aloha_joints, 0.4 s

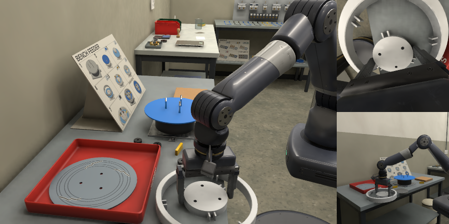R joints -60 53 61 1 67 -63, 345 492 20, -1 0 -100, 84 54 -1, 110. Torso joints 455. Camera 216 1001 479, 37 -83 -42, -91 -42 1
[-1.041, 0.919, 1.058, 0.010, 1.168, -1.104, 1.00, 0.455]

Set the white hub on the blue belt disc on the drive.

[-1.043, 0.925, 1.059, 0.004, 1.158, -1.099, 1.00, 0.455]
